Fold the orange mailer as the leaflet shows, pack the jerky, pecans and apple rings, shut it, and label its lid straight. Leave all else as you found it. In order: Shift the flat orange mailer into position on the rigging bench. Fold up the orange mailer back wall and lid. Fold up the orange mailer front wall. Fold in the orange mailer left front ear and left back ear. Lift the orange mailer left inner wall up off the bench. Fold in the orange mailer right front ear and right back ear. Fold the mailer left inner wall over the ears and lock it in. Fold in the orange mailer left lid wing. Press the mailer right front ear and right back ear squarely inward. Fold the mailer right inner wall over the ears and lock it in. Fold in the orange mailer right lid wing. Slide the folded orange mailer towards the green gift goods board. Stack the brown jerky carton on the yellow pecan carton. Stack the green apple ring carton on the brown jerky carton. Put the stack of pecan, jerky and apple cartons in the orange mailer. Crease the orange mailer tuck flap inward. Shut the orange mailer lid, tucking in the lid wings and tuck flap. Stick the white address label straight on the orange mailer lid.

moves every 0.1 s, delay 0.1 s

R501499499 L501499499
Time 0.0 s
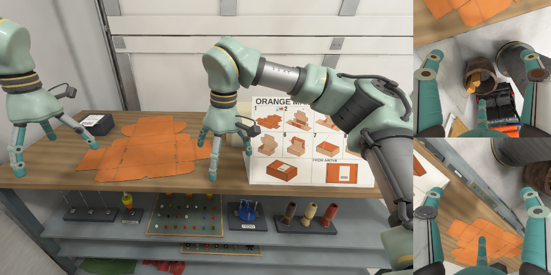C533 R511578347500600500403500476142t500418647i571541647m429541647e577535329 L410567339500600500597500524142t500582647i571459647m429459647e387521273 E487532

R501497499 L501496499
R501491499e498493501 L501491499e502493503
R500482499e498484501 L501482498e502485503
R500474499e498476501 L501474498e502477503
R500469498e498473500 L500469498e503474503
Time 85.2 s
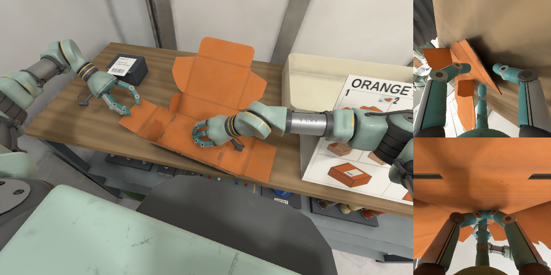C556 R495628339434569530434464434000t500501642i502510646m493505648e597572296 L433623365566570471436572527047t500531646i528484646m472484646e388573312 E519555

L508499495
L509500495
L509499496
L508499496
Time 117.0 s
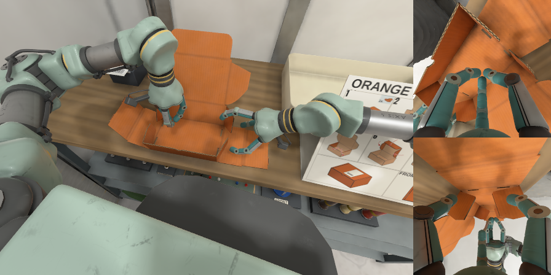C556 R523613333430564530436462433099t500442647i550529647m450529647e623558279 L475612340499600500415500553006t500511647i510495647m491495647e408565330 E519555

L500519498
hold
L500499499
hold
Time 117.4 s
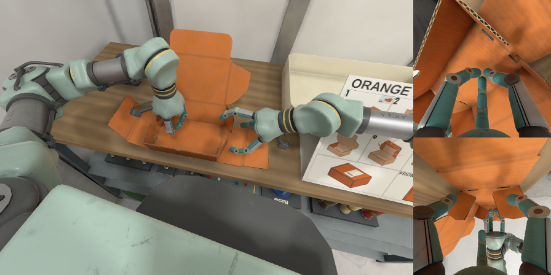C556 R523613333430564530436462433099t500442647i550529647m450529647e623558279 L475619340500600500415500553006t500511647i510495647m491495647e407571328 E519555

hold
hold
hold
R500498497
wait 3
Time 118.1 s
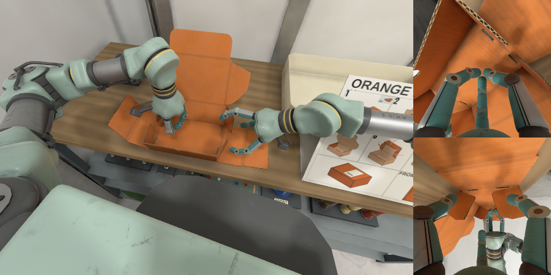C556 R524613333430564530436462433099t500442647i550529647m450529647e623558279 L475619340500600500415500553006t500511647i510495647m491495647e407571328 E519555

R494502499500496499500
R488504500500493498500
R483505501499492497500
R483505501499493498500 L499499499
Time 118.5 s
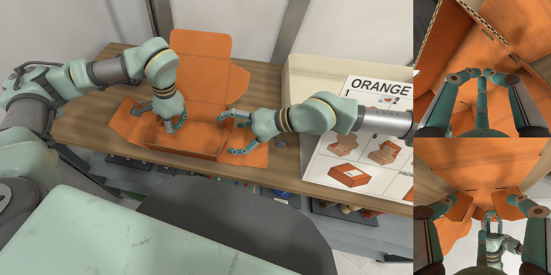C556 R521614333429565526440462430099t500442647i550529647m450529647e621558281 L475619340499600500415500553006t500511647i510495647m491495647e407571328 E519555

R485503501499495499500 L496501500
R488502501 L493503500
R489500501e489497510 L491504500
R489500500e490497509 L491504500
